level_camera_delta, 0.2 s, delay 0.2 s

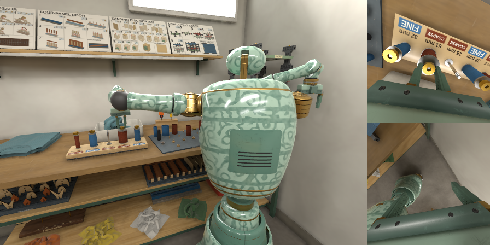R 703 178 1006, 0 100 0, 100 0 -7, 110. L -392 307 1068, -1 100 0, -89 0 -46, 30. Base. Camera 445, 0 26 97, 100 1 0

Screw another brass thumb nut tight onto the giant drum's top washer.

R501500500 L501499500499524500490 B500500500
